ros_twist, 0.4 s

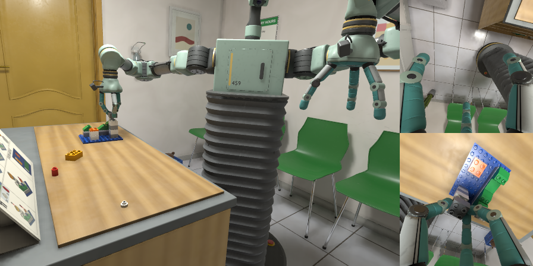R 163 -568 122, -1 -1 -100, -68 -73 1, 20, tips 0 -38 147, 6 5 145, -7 5 145. L 481 226 249, 0 0 -100, 0 -100 0, 142, tips 0 82 147, 71 -41 147, -71 -41 147. Base. Camera 1067 27 298, -95 -21 -23, -22 97 6

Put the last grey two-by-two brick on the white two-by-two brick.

right_twist: {linear: {x: 0.000, y: 0.000, z: -0.006}, angular: {x: 0.00, y: 0.00, z: 0.00}}
right_gripper: {position: 0.005}
right_thumb: {thumb_x: 0.000, thumb_y: 0.000, thumb_z: 0.000}
right_index: {index_x: 0.002, index_y: -0.001, index_z: 0.001}
right_middle: {middle_x: -0.003, middle_y: -0.001, middle_z: 0.001}
left_twist: {linear: {x: 0.000, y: 0.000, z: 0.000}, angular: {x: 0.00, y: 0.00, z: 0.00}}
left_gripper: {position: 0.142}
left_thumb: {thumb_x: 0.000, thumb_y: 0.000, thumb_z: 0.000}
left_index: {index_x: 0.000, index_y: 0.000, index_z: 0.000}
left_middle: {middle_x: 0.000, middle_y: 0.000, middle_z: 0.000}
cmd_vel: {linear: {x: 0.000, y: 0.000}, angular: {z: 0.000}}
